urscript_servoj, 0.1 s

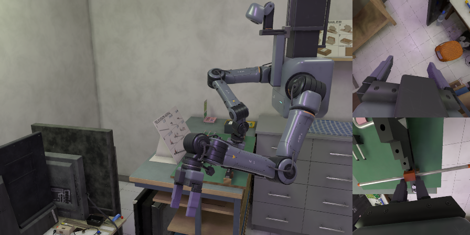R joints 90 0 -122 118 -69 -23 131, 301 -21 106, 18 -5 -98, -95 24 -19, 25. L joints 21 29 17 90 8 -98 -2, 524 622 243, 21 42 -88, 53 -81 -26, 94. Torso joints 538. Base. Camera 473 1399 769, 8 -96 -28, -100 -8 -2
servoj([1.5703, 0.0033, -2.1219, 2.0554, -1.2017, -0.3953, 2.2815]) # right
rq_move(187) # right
servoj([0.3674, 0.5002, 0.2977, 1.5694, 0.1406, -1.7075, -0.0300]) # left
rq_move(0) # left
set_torso([0.538])
set_base([0.000, 0.000, 0.0000])

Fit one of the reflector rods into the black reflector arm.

servoj([1.5621, 0.0049, -2.1290, 2.0482, -1.1959, -0.4031, 2.2738]) # right
rq_move(254) # right
